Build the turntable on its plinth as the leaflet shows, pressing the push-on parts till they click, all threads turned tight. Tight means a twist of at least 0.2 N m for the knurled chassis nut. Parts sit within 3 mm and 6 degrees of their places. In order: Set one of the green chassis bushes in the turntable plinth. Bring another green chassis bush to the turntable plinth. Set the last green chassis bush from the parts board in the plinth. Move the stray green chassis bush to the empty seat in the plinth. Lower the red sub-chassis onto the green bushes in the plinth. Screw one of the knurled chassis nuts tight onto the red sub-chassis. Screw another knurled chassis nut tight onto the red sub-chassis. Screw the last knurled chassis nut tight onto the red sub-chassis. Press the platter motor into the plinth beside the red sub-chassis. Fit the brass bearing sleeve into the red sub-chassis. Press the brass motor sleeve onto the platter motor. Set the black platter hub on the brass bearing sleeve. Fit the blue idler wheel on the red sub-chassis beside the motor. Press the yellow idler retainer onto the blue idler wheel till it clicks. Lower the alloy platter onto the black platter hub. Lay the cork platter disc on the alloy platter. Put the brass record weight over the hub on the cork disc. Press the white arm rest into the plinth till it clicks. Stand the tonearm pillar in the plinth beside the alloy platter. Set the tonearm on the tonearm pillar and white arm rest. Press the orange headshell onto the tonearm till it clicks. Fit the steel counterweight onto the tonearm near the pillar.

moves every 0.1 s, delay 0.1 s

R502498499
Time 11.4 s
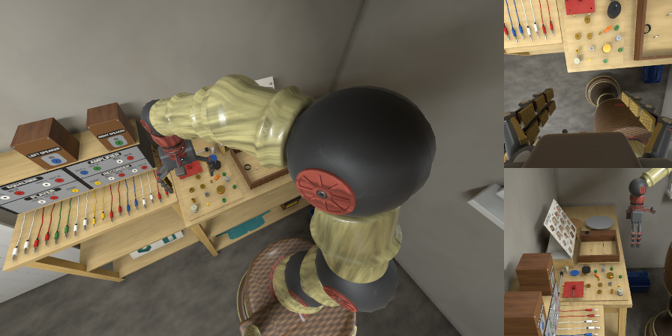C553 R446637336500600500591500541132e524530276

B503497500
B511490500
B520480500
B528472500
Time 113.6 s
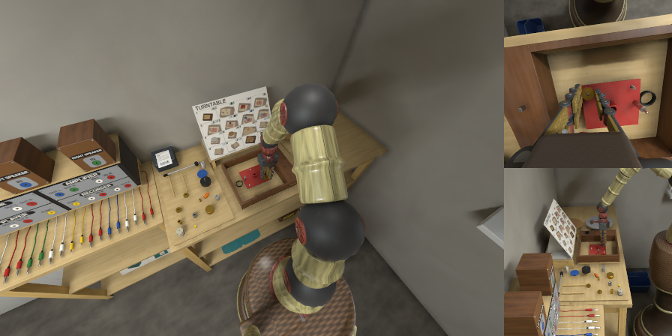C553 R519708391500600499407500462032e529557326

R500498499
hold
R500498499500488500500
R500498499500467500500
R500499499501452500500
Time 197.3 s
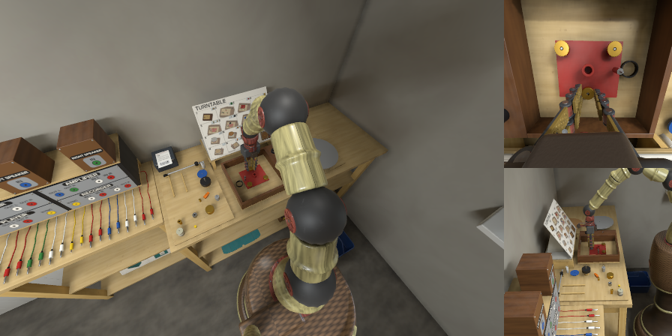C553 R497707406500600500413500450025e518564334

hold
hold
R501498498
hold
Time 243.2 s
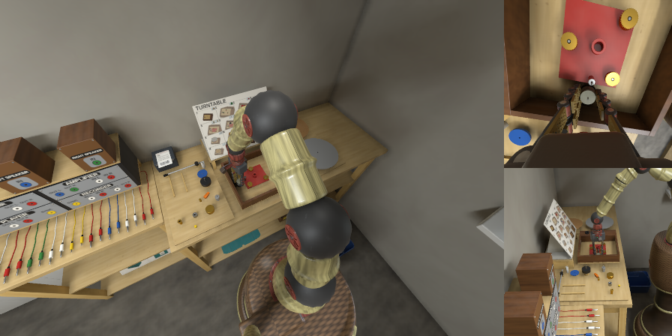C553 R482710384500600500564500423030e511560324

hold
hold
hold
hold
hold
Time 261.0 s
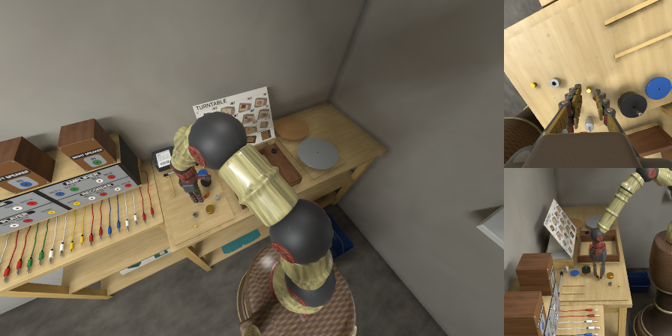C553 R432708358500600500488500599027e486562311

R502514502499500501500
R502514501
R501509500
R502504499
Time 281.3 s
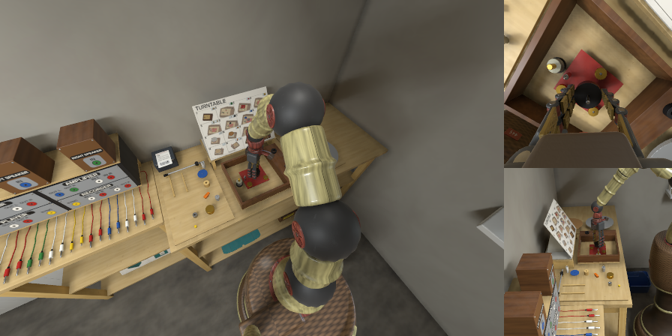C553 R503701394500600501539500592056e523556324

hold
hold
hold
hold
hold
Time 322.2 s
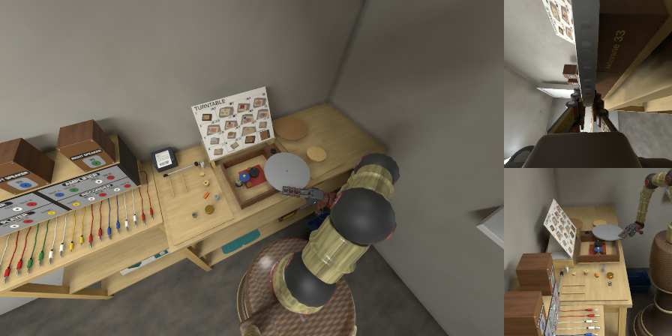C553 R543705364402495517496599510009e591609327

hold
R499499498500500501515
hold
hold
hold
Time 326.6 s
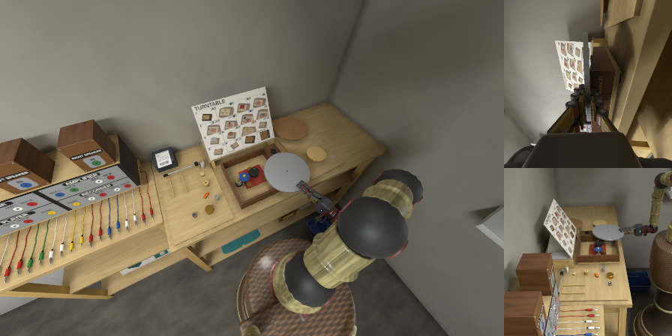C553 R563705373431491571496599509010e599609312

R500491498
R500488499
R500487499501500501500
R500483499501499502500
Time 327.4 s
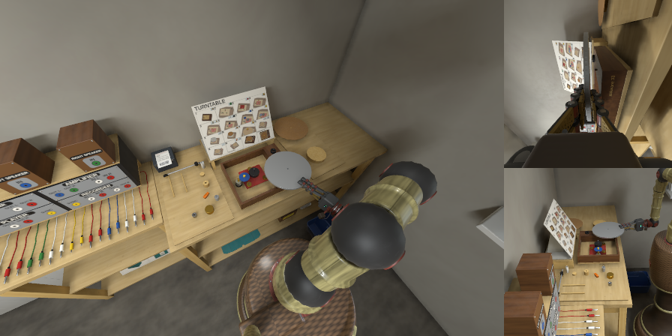C553 R564695373429499571500600501010e595594308

R500484499
R500488499503499503500
R499491499503500503500
R499493499
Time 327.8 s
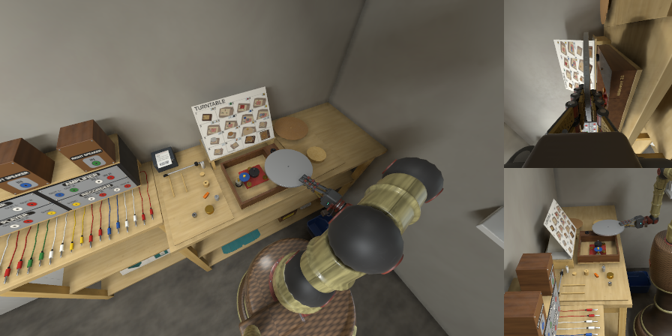C553 R564691373428500570500600499010e593590307

hold
R500495499
hold
R499495499505500503500
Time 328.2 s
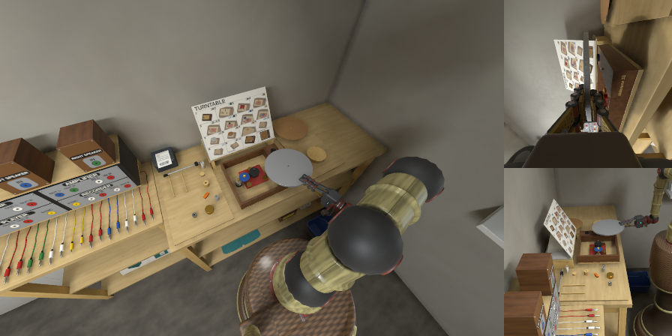C553 R564691373428500570500600500010e593590307

R499496499506500504500
hold
hold
R493495499504499503500
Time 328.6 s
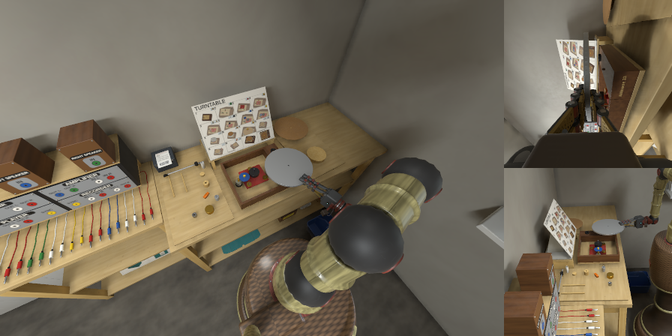C553 R564691373428498570499600501010e594591307

R485495499504498504500
R477496500504497503500
R472496502504496503500
R469495502504496503500
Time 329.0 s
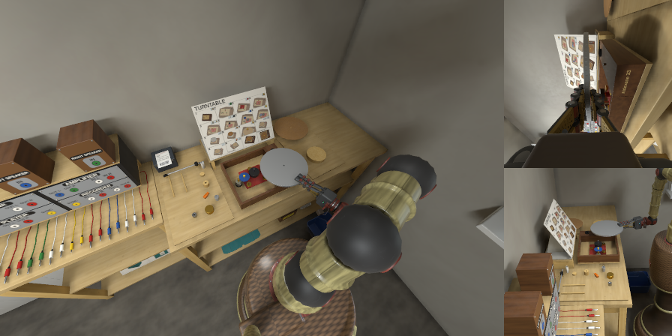C553 R555690374426498567498600502010e590591311

R468495502504496503500
R468496501504495503500
R468496501504495503500
R468497502503496503500
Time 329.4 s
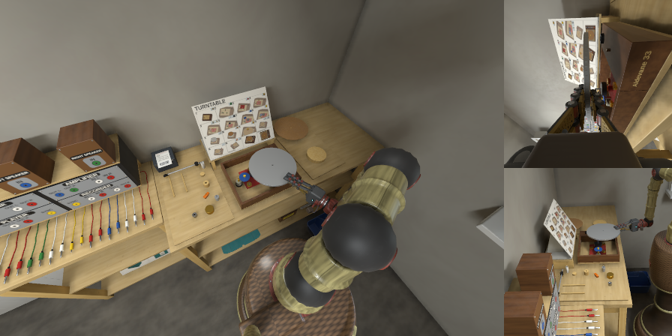C553 R542691375422498562498600502010e583590316

R468497502503496503500
R468497501504495504500
R471497501504495504500
R477497501
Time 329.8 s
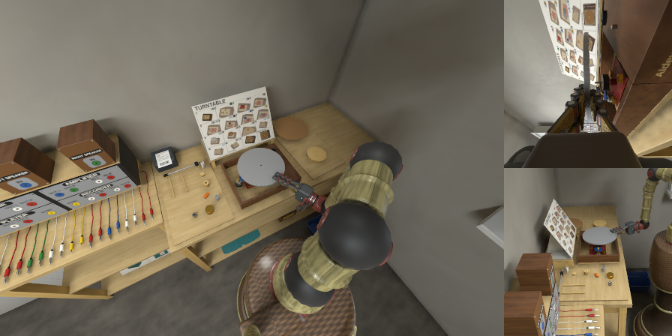C553 R528691377418497557498600502010e576591321

R484497500503498503500
R490497499
R494496499
R497496500
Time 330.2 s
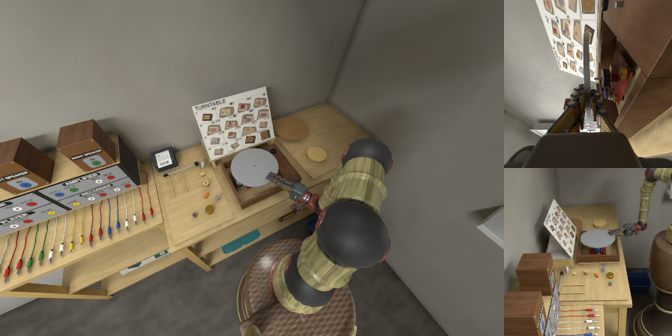C553 R523692377417498556498600502010e573591323

R497496499504499504500
hold
hold
hold
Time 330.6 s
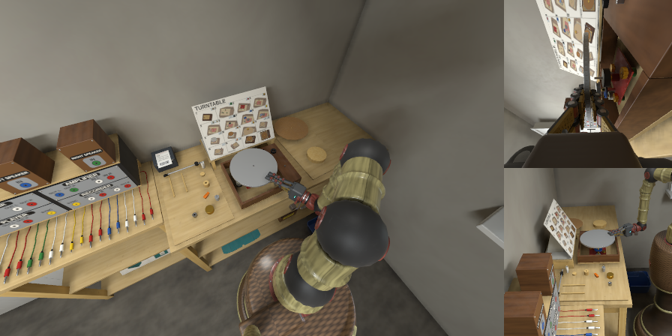C553 R523692377416497555498600502010e573591323

hold
hold
R500495499503500504500
hold
hold
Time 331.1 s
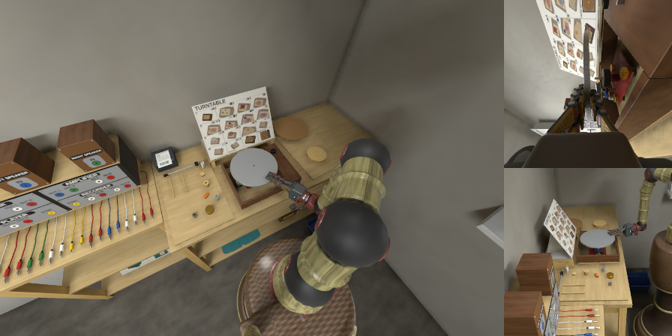C553 R523691377417497555498600502010e573591323

R499496499504500504500
hold
hold
R501500497
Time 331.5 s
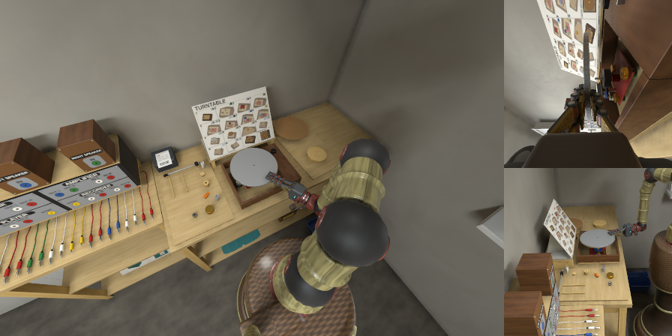C553 R523692377417496555497600502010e573591323

R502504495
R501505496
R500503499
R499501499
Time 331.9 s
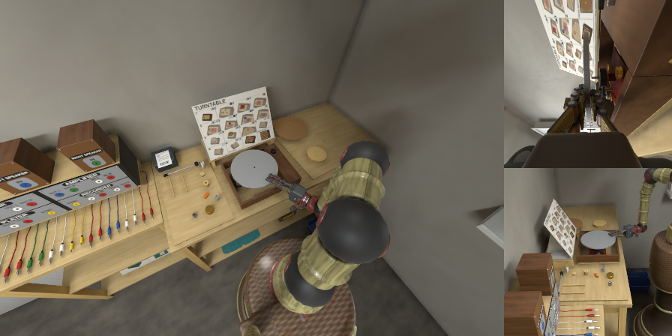C553 R523695376417496555497600502010e574595324

R499501499
R499503498
R500504498
R500501499
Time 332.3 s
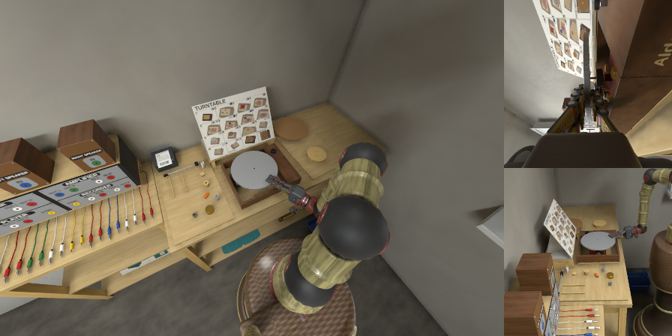C553 R523698376416496555497600502010e575598325

hold
hold
R499496498
hold
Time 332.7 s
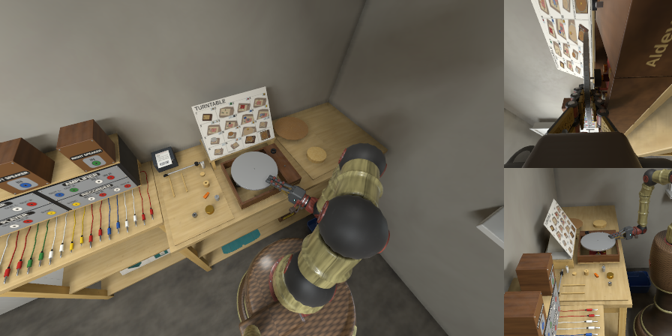C553 R523698376417496555497600502010e575598325

R499496499502500502500
R499496499501500501500
R499496499501500501500
R499496499501500501500
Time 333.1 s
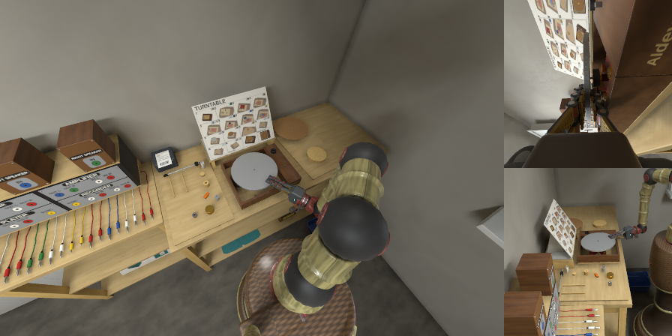C553 R523699376417501555501600499010e574595324

R500495499502500500500
R500495499502500501500
R499495499
hold
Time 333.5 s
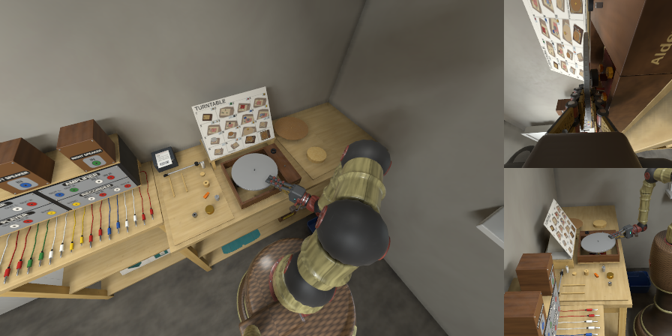C553 R523698376417505555504600497010e573592323

hold
hold
R500497499500500499510
R500496498500500499505
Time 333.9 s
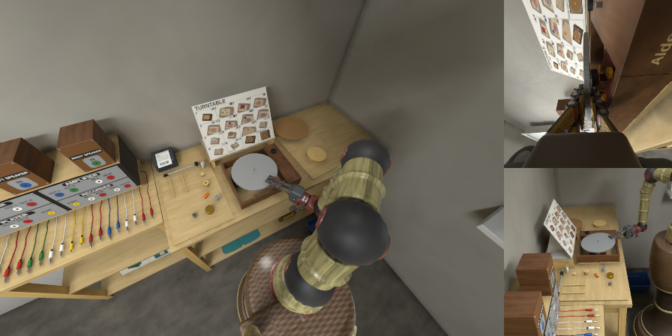C553 R523698376417507555506600496010e573591322

hold
R500497498
R500497499
hold
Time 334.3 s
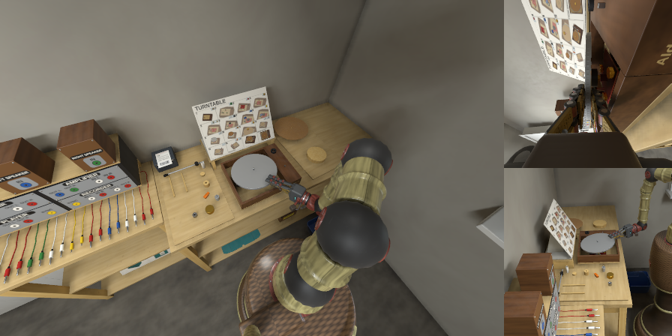C553 R523698377417506555505600497015e573591323

R502499496500500499500
R505499494498500497500
R508499493497500496500
R509499492497499495500
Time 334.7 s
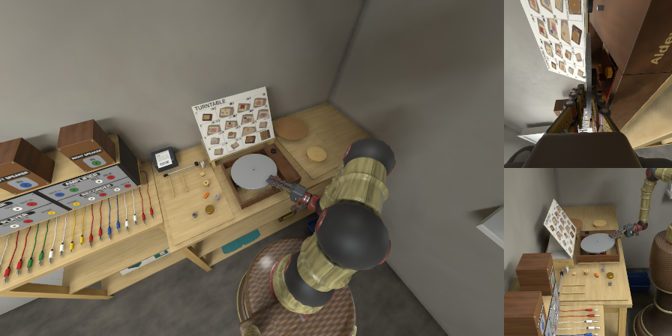C553 R526698375417511555509599494015e574588321

R509499492497499494500
R509499492496500494500
R510499493
R510499492
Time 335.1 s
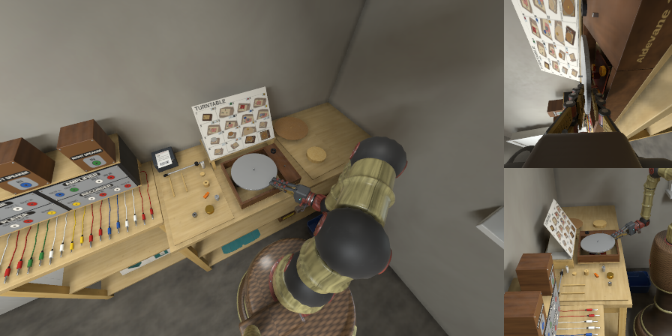C553 R530698373418519554516598490015e575583317

R511499491
R513499490
R516501487
R518502486
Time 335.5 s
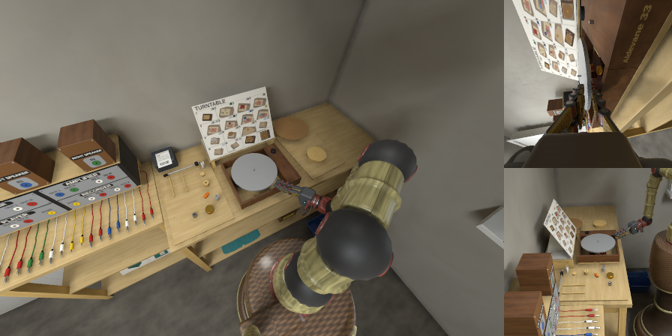C553 R536699369418519554516598490015e580584314

R511501490
R503500496
hold
hold
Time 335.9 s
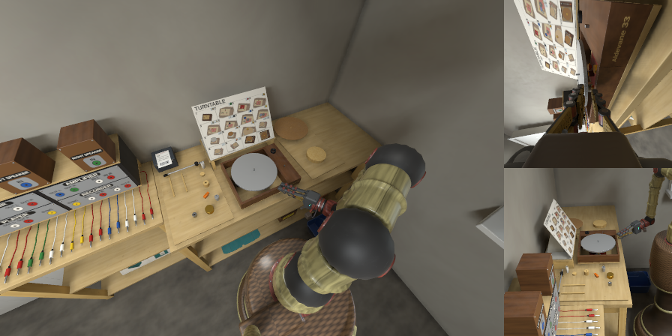C553 R539700367418519554516598490015e582585313

hold
hold
R501498499
hold
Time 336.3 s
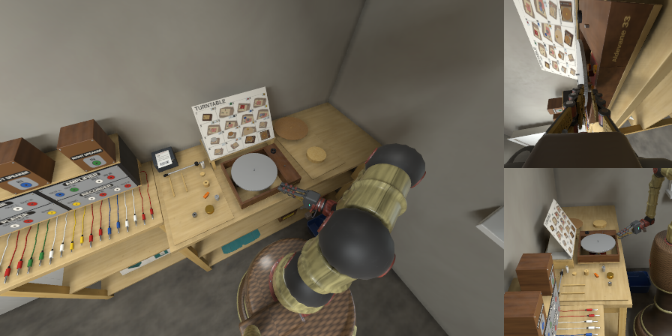C553 R539700367418519554516598490015e582585313

hold
hold
R503489496499502498504
R509478496498504497500
R515471502497504497500
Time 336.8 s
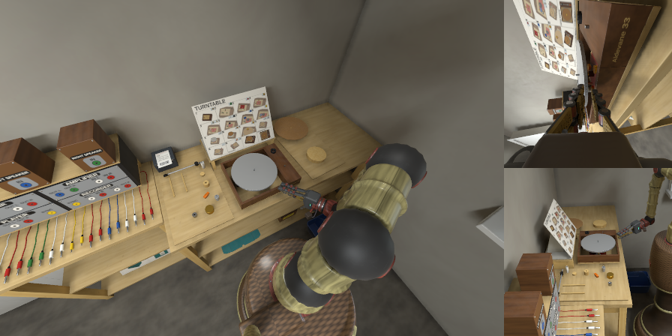C553 R540697366420521556518598488015e580579308

R520471513497504498500
R524478528497504498500
R525488540498504498500
R525494546498505498500
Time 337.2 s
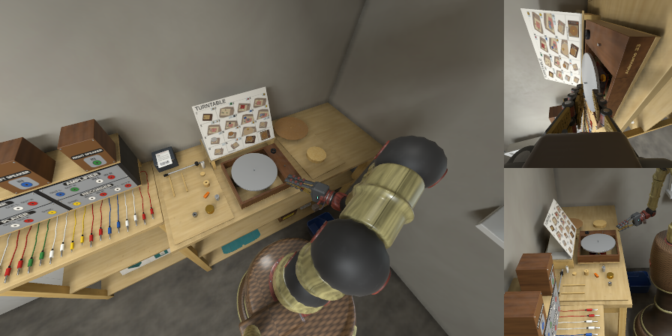C553 R550687375424527560520596482019e578571308

R525494545498505498500
R525493544498505498500
R524493544499506498500
R524494544499506498500
